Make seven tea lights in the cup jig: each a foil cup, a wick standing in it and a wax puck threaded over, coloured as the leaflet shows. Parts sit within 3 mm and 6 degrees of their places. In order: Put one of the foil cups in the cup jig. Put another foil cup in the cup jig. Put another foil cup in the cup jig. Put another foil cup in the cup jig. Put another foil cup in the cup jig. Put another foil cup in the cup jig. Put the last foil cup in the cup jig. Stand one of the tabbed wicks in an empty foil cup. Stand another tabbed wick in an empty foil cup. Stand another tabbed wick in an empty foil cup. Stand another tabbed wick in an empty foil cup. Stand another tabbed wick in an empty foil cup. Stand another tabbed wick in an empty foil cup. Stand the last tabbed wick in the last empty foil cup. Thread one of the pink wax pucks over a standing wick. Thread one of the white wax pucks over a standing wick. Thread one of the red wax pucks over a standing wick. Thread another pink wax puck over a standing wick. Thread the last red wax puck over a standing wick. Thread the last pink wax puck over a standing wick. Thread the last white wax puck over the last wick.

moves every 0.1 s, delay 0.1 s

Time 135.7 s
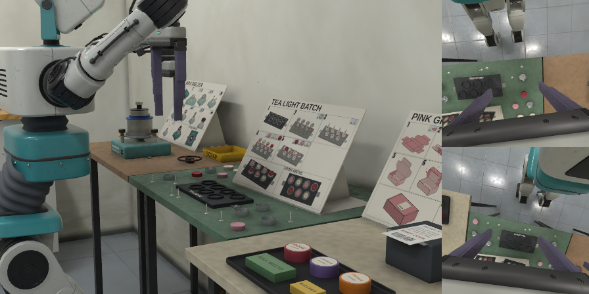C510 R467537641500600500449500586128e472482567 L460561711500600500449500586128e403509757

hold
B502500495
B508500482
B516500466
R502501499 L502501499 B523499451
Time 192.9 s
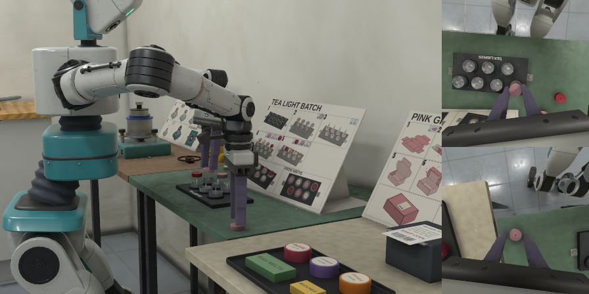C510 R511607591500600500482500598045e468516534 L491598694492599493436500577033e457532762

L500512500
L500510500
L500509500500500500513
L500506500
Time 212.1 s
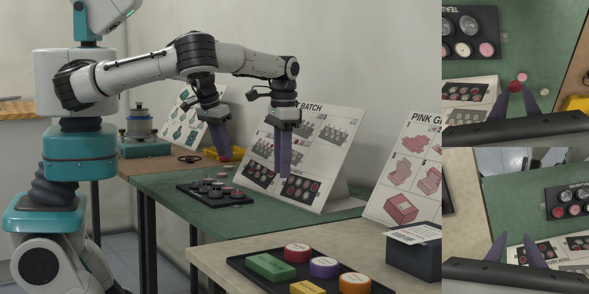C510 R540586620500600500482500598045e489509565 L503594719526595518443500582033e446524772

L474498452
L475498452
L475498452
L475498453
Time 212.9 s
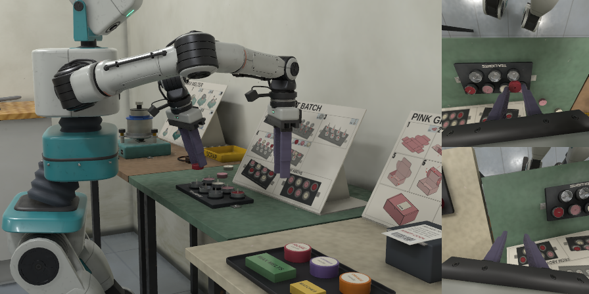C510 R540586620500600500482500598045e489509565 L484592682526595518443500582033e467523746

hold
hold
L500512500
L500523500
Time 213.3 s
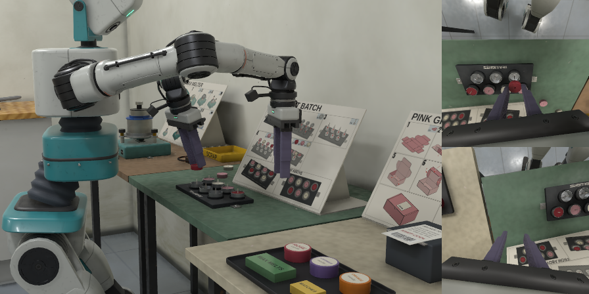C510 R540586620500600500482500598045e489509565 L484593682525595518443500582033e468523745

L501522501
L500516500
L500513500
L500512500500500500513
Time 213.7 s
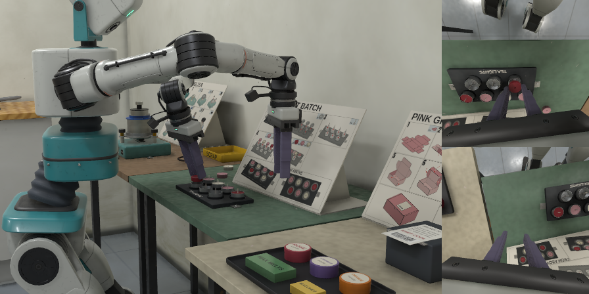C510 R540586620500600500482500598045e489509565 L484602682525595518443500582033e468528744

L500507500
L500503500
hold
L500499501
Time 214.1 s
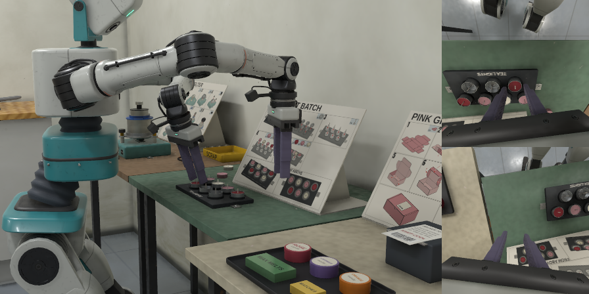C510 R540586620500600500482500598045e489509565 L484604682525595518442500582046e468530744

L503491507499500501500
L507484516498501503500
L512487530497502505500
L516495540496502506500
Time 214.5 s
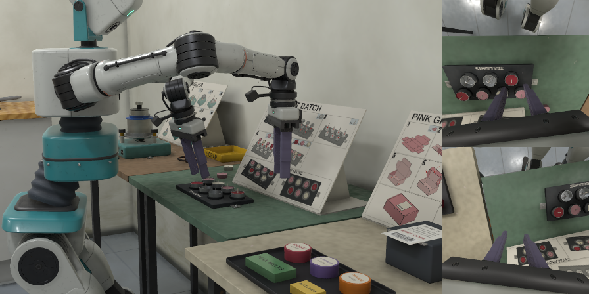C510 R540586620500600500482500598045e489509565 L486600687523596516444500583046e466528749

L518499545495502506500
L519499546496502507500
L518500545496502507500
L518501545496502507500
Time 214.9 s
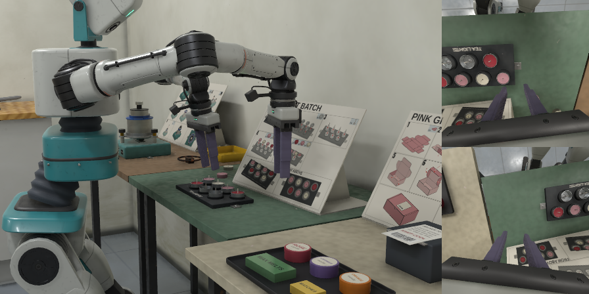C510 R540586620500600500482500598045e489509565 L494599707513599508446500584046e452527767

L518504545497502507500e482498516
L517509541497503506500
L512517529497502505500
L506522516498501504500
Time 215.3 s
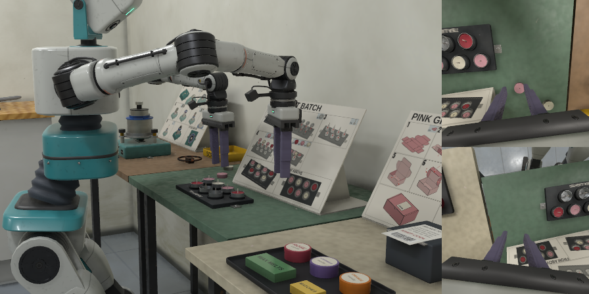C510 R540586620500600500482500598045e489508565 L500602725503600501449500586046e443527774

L503515506499501502500
hold
hold
hold
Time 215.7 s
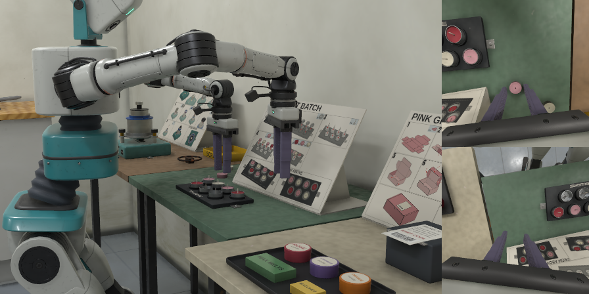C510 R540586620500600500482500598045e489509565 L501607728500600500450500587046e443530774

L500505500
L500509500
L500507500500500500484
hold
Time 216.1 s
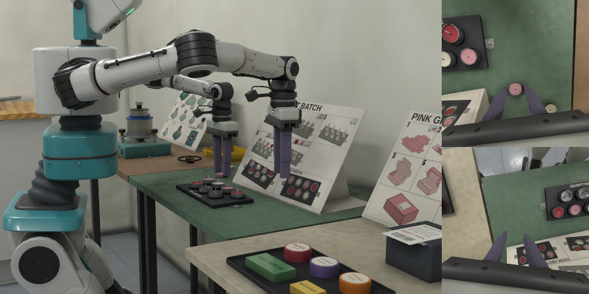C510 R540586620500600500482500598045e489509565 L501610728500600500450500587046e443531774

hold
hold
hold
hold
L500493499
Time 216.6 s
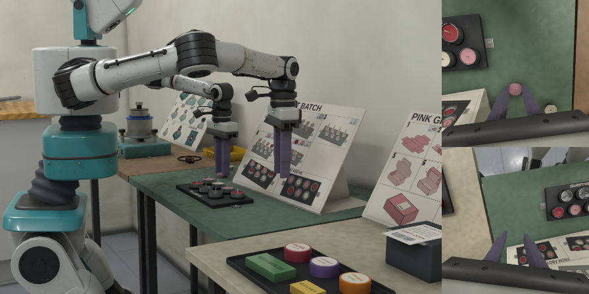C510 R540586620500600500482500598045e489509565 L501610728500600500450500587033e443531774

L500480498
L498471489
L494470475
L493476462
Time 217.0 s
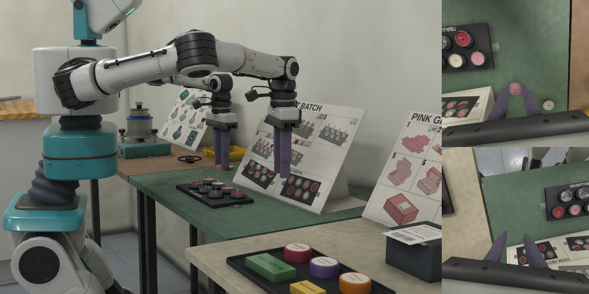C510 R540586620500600500482500598045e489509565 L501601724501600500450501586033e443528774

L492487454
L491494450
L490496450e525495473
L490496450
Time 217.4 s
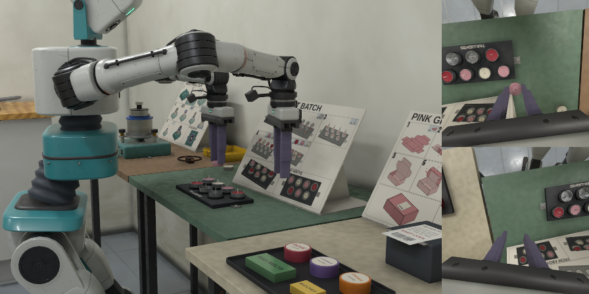C510 R540586620500600500482500598045e489509565 L498595704500600500450500587033e452526766

L490495450
L491495450
L491496450
L491497455
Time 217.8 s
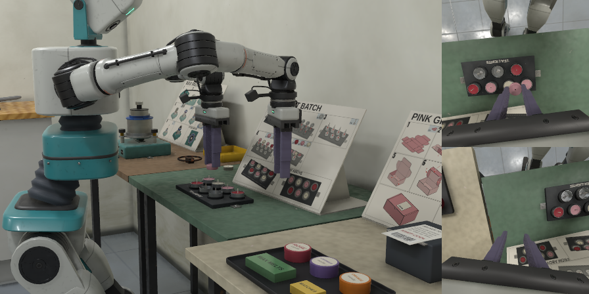C510 R540586620500600500482500598045e489509565 L494593682500600501450500587033e463524753

L493498463
L496499476
L498500490
hold
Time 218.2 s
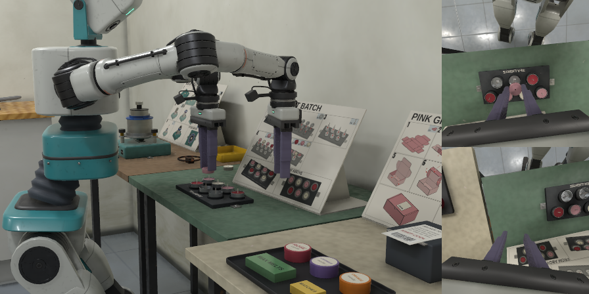C510 R540586620500600500482500598045e489509565 L492593668500600501450500587033e470524740

hold
hold
L497510498
L495519497
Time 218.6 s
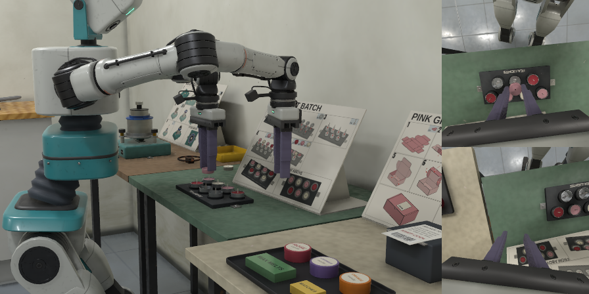C510 R540586620500600500482500598045e489509565 L491593668500600500450500587033e470524740

L496519498
L498516499
L500513499
L500511500
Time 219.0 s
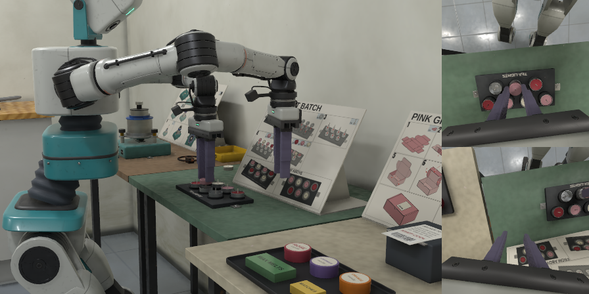C510 R540586620500600500482500598045e489509565 L490601667500600500450500587033e470528739

L500510500
L500509500500500500513
L500506500
L500502500
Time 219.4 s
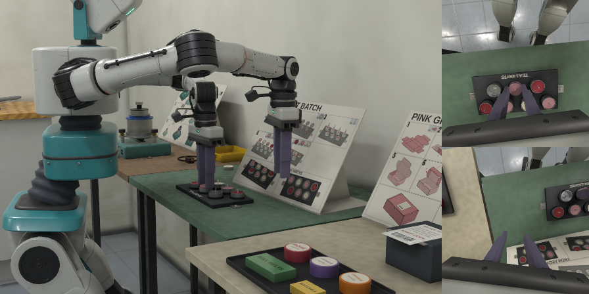C510 R540586620500600500482500598045e489509565 L490605667500600500450500587033e470530739

hold
hold
hold
L500498502
L502491509
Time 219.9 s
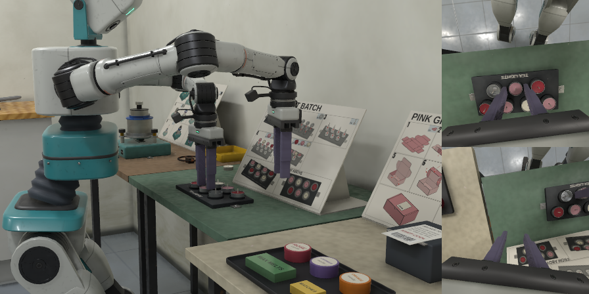C510 R540586620500600500482500598045e489509565 L490605667500600500450500587046e470531739

L504484520
L507487535
L510495547
L511499552
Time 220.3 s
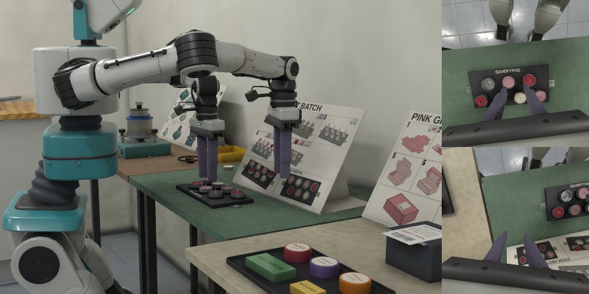C510 R540586620500600500482500598045e489509565 L492601676501600500450500587046e467528747

L511500553e477496535
L511500553e476495532
L511500553
L511500553
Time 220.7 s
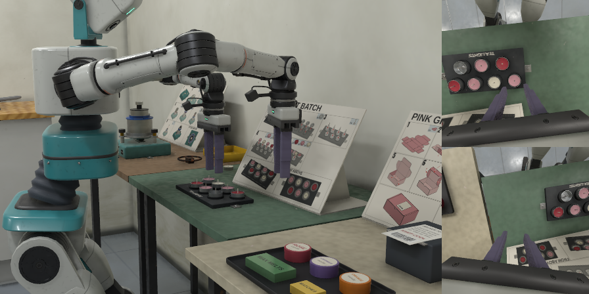C510 R540586620500600500482500598045e489508565 L496600699500600500450501587046e456527763

L511501553
L511500553
L512500553
L512500553
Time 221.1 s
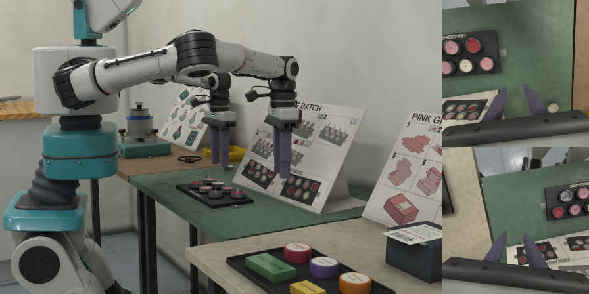C510 R540586620500600500482500598045e489508565 L500600723500600499450501587046e445527773

L511501553
L511502553
L510506550
L508515536
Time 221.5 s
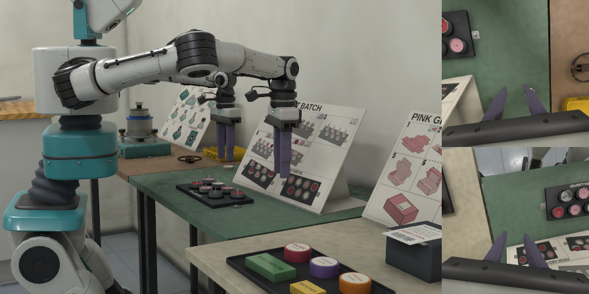C510 R540586620500600500482500598045e489508565 L505601746500600499450501587046e437528778

L505521521
L502515509
hold
hold
